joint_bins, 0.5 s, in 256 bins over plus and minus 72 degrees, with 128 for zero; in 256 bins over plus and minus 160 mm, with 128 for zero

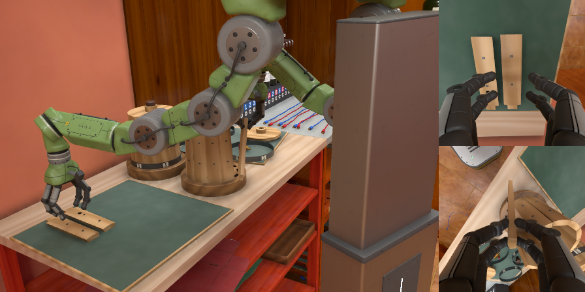R joints -18 -31 81 78 64 -150 19, 451 -63 238, 22 11 -97, 43 88 20, 5, tips 18 -10 145, 18 12 146, -18 11 146, -18 -11 146. L joints 34 30 26 39 41 -118 -67, 546 505 83, 1 -1 -100, -30 95 -1, 52, tips 19 34 146, 18 -34 146, -18 -33 146, -18 34 146. Torso joints 820. Base. Camera -606 755 643, 78 -53 -34, -57 -82 -5

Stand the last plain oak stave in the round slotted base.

130 152 97 138 83 162 49 0 128 128 128 128 128 128 128 128 128 128 128 128 128 134 122 123 124 134 128 106 128 128 128 128 128 128 128 128 128 128 128 128 128 128 128 128
